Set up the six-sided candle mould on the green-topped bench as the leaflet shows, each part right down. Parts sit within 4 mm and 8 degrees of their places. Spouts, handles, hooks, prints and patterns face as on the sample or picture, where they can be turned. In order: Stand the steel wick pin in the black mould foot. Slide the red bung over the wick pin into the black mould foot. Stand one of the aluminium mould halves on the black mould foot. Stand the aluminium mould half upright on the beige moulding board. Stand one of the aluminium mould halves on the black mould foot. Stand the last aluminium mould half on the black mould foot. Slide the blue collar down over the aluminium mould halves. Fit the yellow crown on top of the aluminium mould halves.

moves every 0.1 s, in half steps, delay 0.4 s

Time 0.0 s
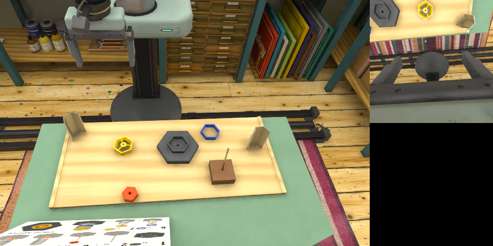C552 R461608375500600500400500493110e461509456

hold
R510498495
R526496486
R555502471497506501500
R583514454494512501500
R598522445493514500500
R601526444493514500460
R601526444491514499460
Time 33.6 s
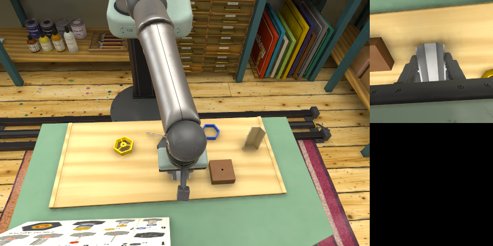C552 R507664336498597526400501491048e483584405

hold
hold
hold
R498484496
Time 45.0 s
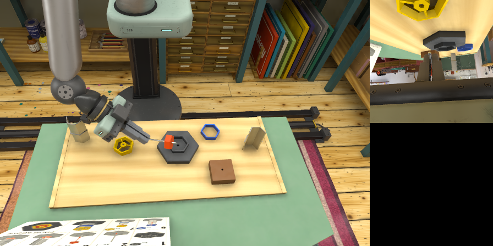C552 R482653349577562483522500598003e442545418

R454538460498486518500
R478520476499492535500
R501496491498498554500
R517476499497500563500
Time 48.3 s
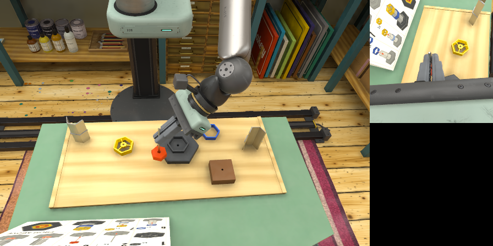C552 R493635342432568471462501592003e530559441

R506534506
R500522500
hold
hold
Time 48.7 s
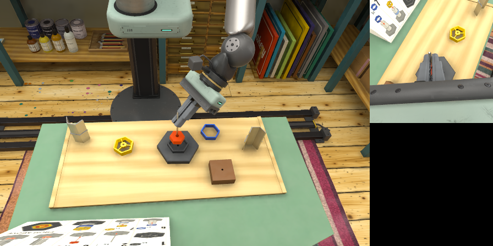C552 R503638354441570459444501583003e535550456

hold
R500506500
R500512500
R500514500
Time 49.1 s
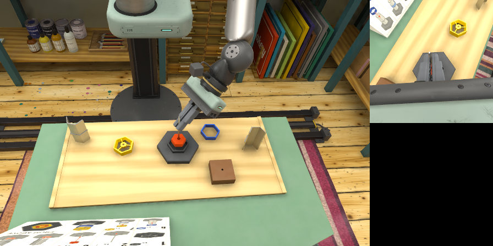C552 R504643355442570459444501583003e537553455

R500514500
R500514500
R500514500
R500508500
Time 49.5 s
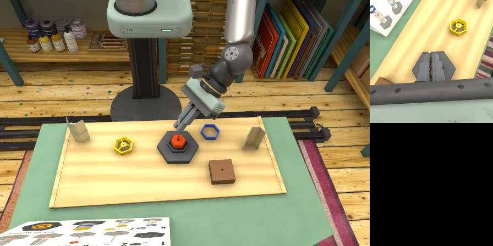C552 R504644355441570459444501583003e537554455

hold
hold
R500504500500500500527
hold
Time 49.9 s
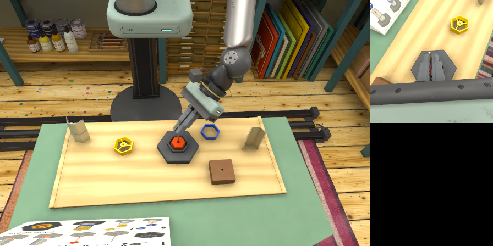C552 R504647355441570459444501583003e538556454

hold
hold
R507492504
R520476513
R526458529502504497500
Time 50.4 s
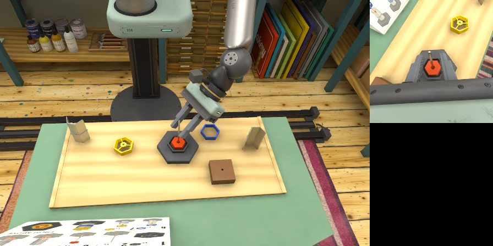C552 R504648355441570459444501583030e538556454

R525444545505510492500
R492450557511520483500
R439470563515530474500
R401492560515536469500
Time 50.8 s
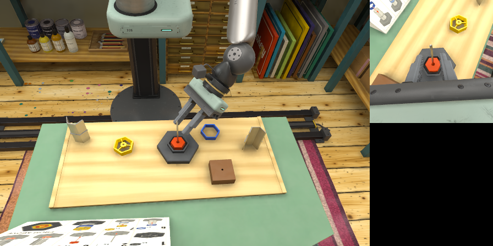C552 R507644357441570460444501583030e538555456

R387504553513536470500
R384510541510536471494
R380510529509536468500
R381508510507536467500
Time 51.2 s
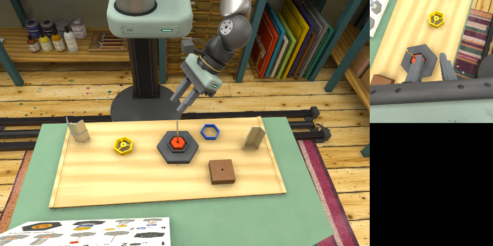C552 R500635370447582476459501591030e530540460

R384508491505534467500
R387508472501534469500
R389506454498532470500
R393506444497530472500
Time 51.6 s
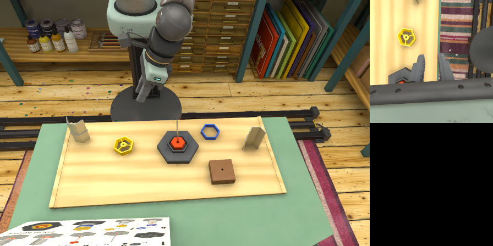C552 R474637377465593494486500599024e511527452

R396508439496530473500
R414512446495524478500
R440518463496512488500
R469516482
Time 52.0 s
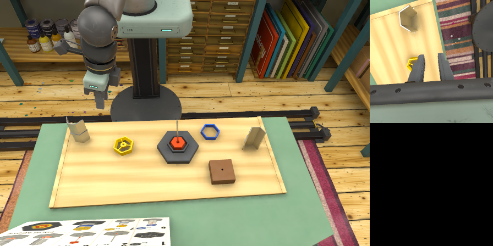C552 R450639370487599501511500599024e488525437

R488508492500500500500
hold
hold
hold
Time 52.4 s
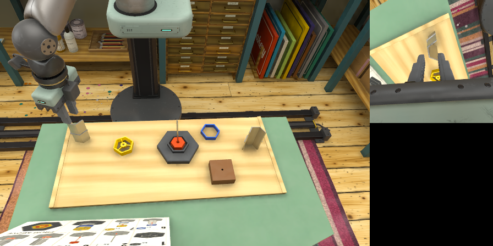C552 R433642360500600500525500597024e471532426

R502510501500494500500
R503520499500488500492
R503532499500490500500
R503538499
R501534498
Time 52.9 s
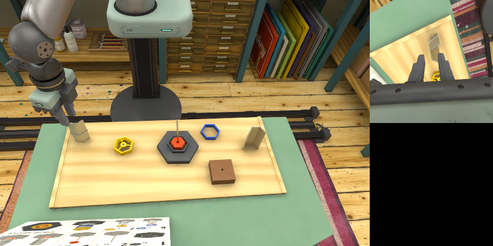C552 R433642359500600500525500597024e470533424

R500526500
R500516500
R500506500
hold
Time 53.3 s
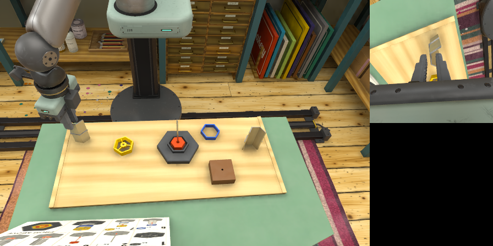C552 R433649359500600500519500598016e469536422

R500498500500500500484
hold
hold
hold
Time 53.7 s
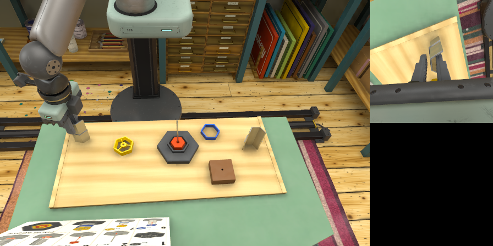C552 R433652359500600500519500598016e469538421

hold
hold
R503484499
R511470498
R544468488500498500500
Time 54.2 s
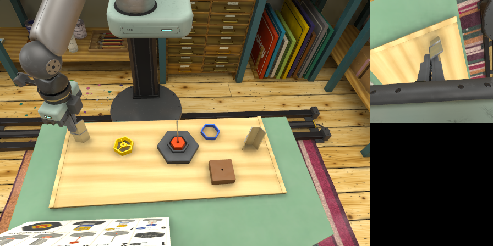C552 R433652359500600500519500598002e469538421

R579474478500494500500
R604478473500492500500
R613482469500490500500
R617484467500488500500
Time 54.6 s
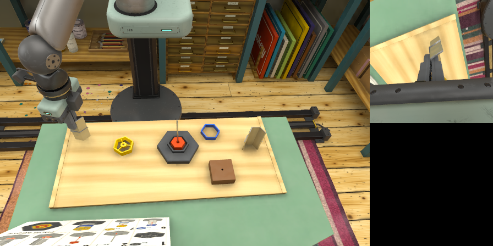C552 R435648359500600500519500598002e470536422

R619484468500490500500
R619484468500490500500
R619486468500488500500
R618488470500488500500e552528501
